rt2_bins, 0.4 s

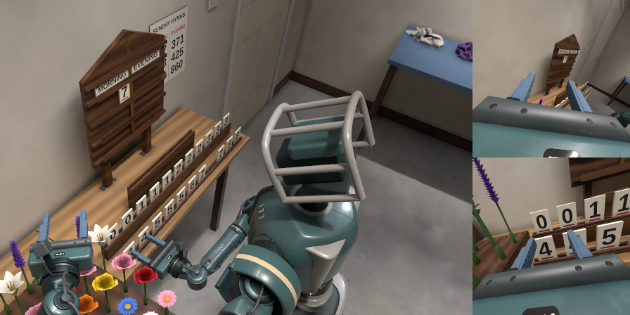R 461 89 83, 100 -1 -1, -1 -100 0, 62. L 461 334 479, 67 -74 -3, -74 -67 0, 62. Base. Camera -33 686 1212, 27 -68 -68, -87 -47 13

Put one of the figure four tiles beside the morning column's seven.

0 124 147 107 128 128 128 111 128 128 128 128 128 128 111 128 128 128
